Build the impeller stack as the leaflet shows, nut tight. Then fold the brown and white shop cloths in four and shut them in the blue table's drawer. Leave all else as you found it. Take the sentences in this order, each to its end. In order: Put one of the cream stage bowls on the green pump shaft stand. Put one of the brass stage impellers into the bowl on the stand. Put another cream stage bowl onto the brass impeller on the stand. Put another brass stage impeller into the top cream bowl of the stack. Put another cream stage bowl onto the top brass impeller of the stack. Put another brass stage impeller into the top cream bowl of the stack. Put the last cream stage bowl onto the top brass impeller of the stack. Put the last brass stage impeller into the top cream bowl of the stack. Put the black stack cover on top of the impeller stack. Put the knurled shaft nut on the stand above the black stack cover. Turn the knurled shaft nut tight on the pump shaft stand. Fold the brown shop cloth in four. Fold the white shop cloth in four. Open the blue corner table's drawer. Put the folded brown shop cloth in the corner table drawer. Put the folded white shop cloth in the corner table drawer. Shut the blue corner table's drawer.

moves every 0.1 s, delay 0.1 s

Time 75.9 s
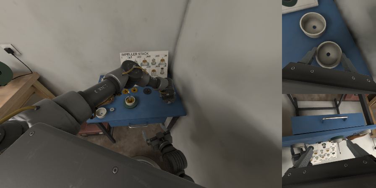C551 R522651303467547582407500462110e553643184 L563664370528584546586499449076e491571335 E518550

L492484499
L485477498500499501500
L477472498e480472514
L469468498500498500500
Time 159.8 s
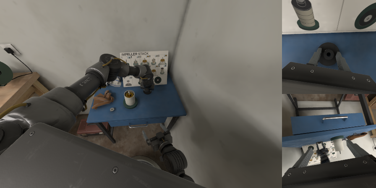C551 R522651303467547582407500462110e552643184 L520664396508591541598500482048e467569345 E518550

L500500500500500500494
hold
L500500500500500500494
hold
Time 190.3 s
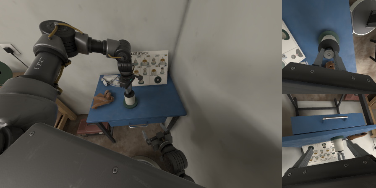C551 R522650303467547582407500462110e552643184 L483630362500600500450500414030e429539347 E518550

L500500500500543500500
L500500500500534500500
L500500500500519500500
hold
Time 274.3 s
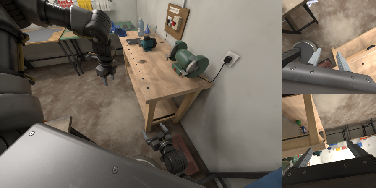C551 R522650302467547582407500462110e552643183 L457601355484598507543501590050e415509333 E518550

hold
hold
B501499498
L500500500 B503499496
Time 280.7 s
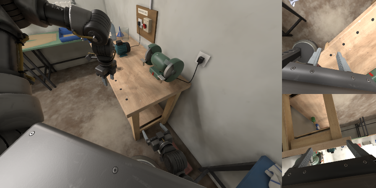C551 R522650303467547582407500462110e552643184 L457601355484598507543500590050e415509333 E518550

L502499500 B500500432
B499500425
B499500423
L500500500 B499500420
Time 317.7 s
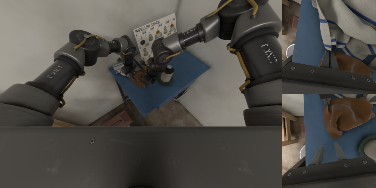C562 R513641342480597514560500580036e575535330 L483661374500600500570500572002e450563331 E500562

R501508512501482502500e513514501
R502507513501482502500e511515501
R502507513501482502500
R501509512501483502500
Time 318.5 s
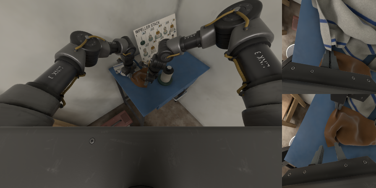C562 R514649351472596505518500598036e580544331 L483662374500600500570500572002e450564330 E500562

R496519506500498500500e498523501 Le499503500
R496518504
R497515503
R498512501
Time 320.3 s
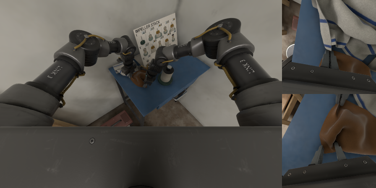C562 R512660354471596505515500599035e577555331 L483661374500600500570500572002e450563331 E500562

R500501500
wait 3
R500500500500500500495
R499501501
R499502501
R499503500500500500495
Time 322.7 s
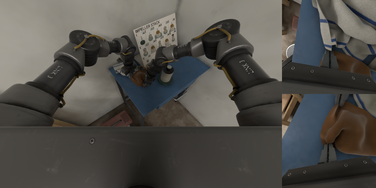C562 R511661354471595505516499599003e577556331 L483662374500600500570500572002e450563331 E500562

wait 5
R500504500
hold
R501503499
hold
hold
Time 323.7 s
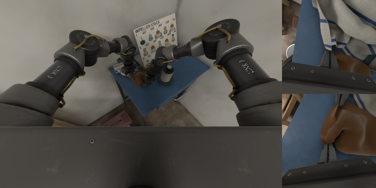C562 R512661354471596506516499599003e576556331 L483661374500600500570500572002e450563331 E500562

R500504500
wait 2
R501501499499501500500 L500500499
R502498497499503500500 L501497498500501500500
R503493494500507500500 L502491497500502500500
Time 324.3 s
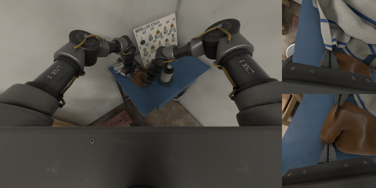C562 R512660354471596505517500599003e577555331 L483661374500600500570500572002e450563331 E500562

R503485491500510500500 L503485495500503499500
R502478488500513500500 L504478492501504499500
R501474486499516500500 L503474490501505499500
R498470483499517500500 L501469490501505498500
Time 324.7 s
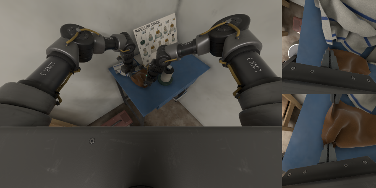C562 R513654350472596509531500595003e580552331 L484655371500600501573499568002e446559331 E500562

R495468481499517500500 L499467491501504498500
R494466480500518500500 L499466490502504497500
R493465480500518500500 L498466490502504497500
R493464480500517500500e487469498 L498464490502503497500
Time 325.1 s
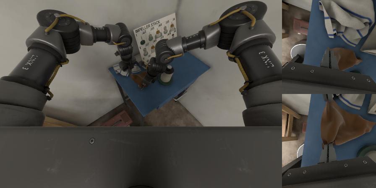C563 R511641342475596516554500584003e581544330 L484642367504600503577495564002e438549332 E500562

R493465481500515499500e483468497 L498464490501503498500e482475498
R493464483499513499500 L498464490501503498500e483473496
R493464485499511499500 L497464491501502497500e483474495
R493465487499508499500 L496465492501501497500
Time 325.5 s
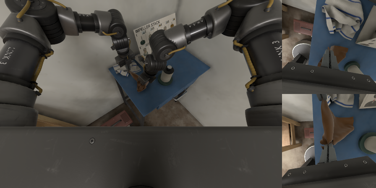C562 R508627335479596520569500572003e576532329 L483627364507600506579491561002e429539331 E500562

R493464488499506499500 L496464492501501498500
R493464489499506499500 L497464492502501498500
R494464490499506499500 L496464492502501498500
R494465490499505499500 L496464492501501498500
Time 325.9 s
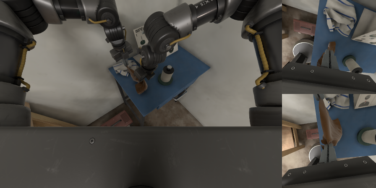C563 R505612331482596521576500565003e572520326 L482613360511599508579487559002e423530328 E500562

R493464490499505499500 L496464493501502498500e489473490
R494468490499505499500 L497468493e492469488
R495472491499504500500 L497473494501501499500e493473489
R497480494 L498480495
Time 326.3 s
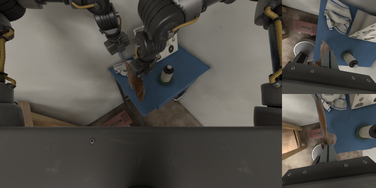C562 R503598327484597521580500560003e569509322 L480599358513599509580484558002e418519324 E500562

R498488497500502500500 L499487497501500499500
R499495499
hold
hold
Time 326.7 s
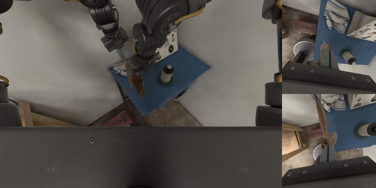C563 R502594326485597521582500558003e568504320 L479595357514598511580482557002e416515322 E500562

hold
hold
hold
hold
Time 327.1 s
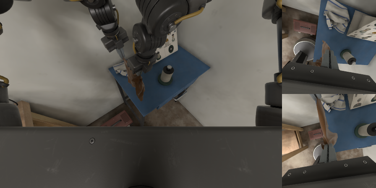C562 R502594326485597521581500558003e568504320 L479595357514598510580482557002e416515322 E500562

hold
hold
L500499500
hold
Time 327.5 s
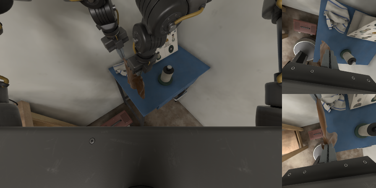C563 R502594326485597521581500558003e568504320 L479595357514598510580482557002e416515322 E500562

hold
hold
hold
hold
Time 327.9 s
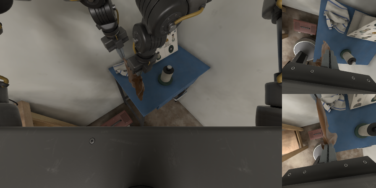C563 R502594326485597521581500558003e568504320 L479595357514598510580482557002e416515322 E500562

hold
hold
hold
hold
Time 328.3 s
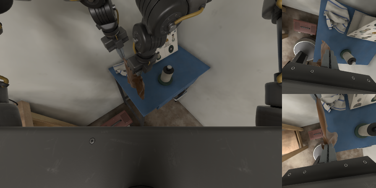C563 R502594326485597521581500558003e568504320 L479595357514598510580482557002e416515322 E500562

hold
hold
hold
hold
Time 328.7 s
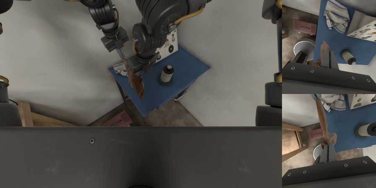C563 R502594326485597521581500558003e568504320 L479595357514598510580482557002e416515322 E500562

hold
hold
hold
hold
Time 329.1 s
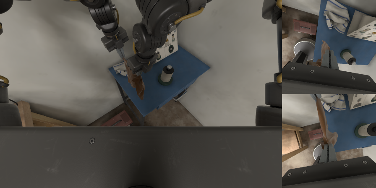C563 R502594326485597521581500558003e568504320 L479595357514598510580482557002e416515322 E500562

hold
hold
hold
hold
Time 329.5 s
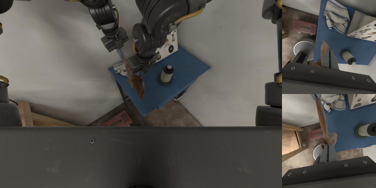C563 R502594326485597521581500558003e568504320 L479595357514598510580482557002e416515322 E500562

hold
hold
hold
hold
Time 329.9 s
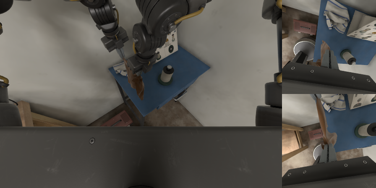C563 R502594326485597521581500558003e568504320 L479595357514598510580482557002e416515322 E500562

hold
hold
hold
R504500503 L504501503
R509502507 L509502507501500499500
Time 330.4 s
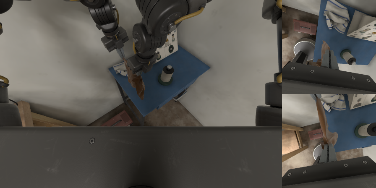C563 R502594326485597521581500558003e568504320 L479595357514598510580482557002e416515322 E500562

R519505514e519503501 L519505514503500497500
R527507520 L528507520505500496500
R534508526 L535509527506500496500
R538510528 L538510529507500495500
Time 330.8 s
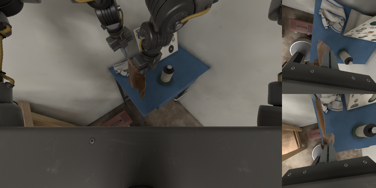C562 R510596332485597521581500558003e580507321 L488597363518597514579477557002e424518325 E500562

R535514526500500499500 L535513527506500496500
R528518521 L529517522505500497500
R517523513 L517523514
R507527505 L507528506501499501500
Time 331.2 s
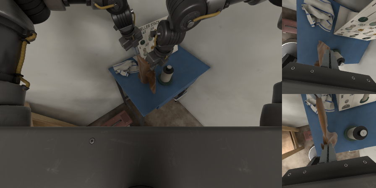C563 R522601340485597520581500558003e588512321 L499602372522595520578470555002e432523328 E500562

R499531499 L498532500499499503500
R494533495e490522510 L493533496498500503500
R492534493e487522510 L489534493497500504500
R489532492e485522509 L487532492496500504500
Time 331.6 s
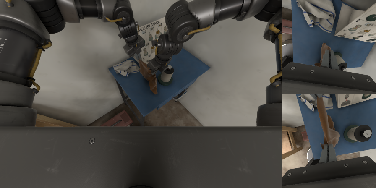C563 R523613341485597521581500558003e588521325 L501614373519596520579473556002e436531330 E500562

R488531491e484523509 L486532491495500504500e501514502
R488531491e483523508 L485532490495501504500
R487531491 L484531490496501504500
R487532490 L483532490495500504500
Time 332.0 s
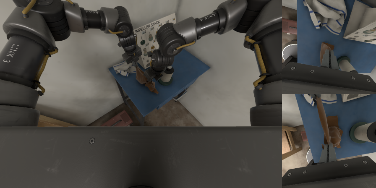C563 R519626338485597521581500558003e582530328 L495627370514598514580481557002e436537331 E500562

R486530491 L483531490495500504500
R487530491 L484530490495500504500
R488529491 L485528490496500503500
R489527491 L486526490497500503500
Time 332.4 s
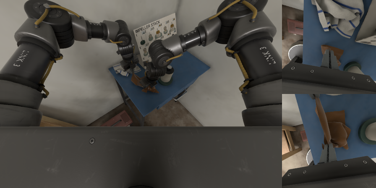C563 R513639335485597521581500558003e575540331 L489639366509599507581489557002e435544332 E500562

R490523492 L487522492498500503500
R490522491 L487521492498500504500
R490521491 L487520492498500504500
R491520492 L488519492498500503500
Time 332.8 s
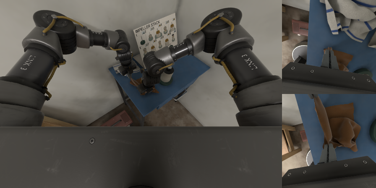C563 R509649331485597521581500558003e569549331 L483649362505600503581494558002e434550332 E500562

R492518493 L490517493498500503500
R493515494e490512499 L491515494
R495511495e491507499 L493511495499500502500
R497507497 L495506497
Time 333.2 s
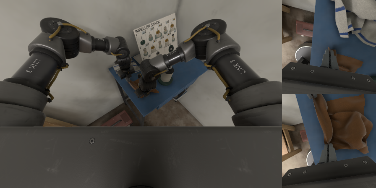C563 R505656329485597521581500558003e564556331 L479656359501600500582499558002e434555332 E500562

R499503498
hold
L500500500
hold
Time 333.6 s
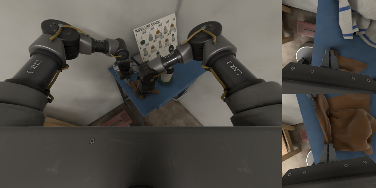C562 R504658328485597521581500558003e563557331 L478658358500600500582500558002e433556332 E500562

hold
R501499500500500500533
hold
hold
hold
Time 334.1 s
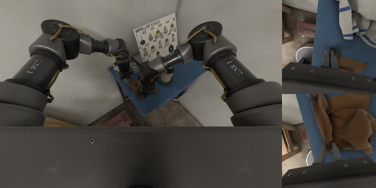C563 R504658328485597521581500558035e563557331 L478658358500600500582500558002e433556332 E500562

R500500500
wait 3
R501496499
R501493498
R503486495
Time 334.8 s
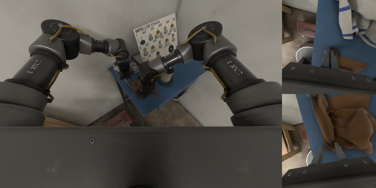C563 R505657328485597521581500558036e563556331 L478658358500600500582500558002e434556332 E500562

R506481492499500500500
R510474488498500499500
R514470485497500498500
R516470483496500497500
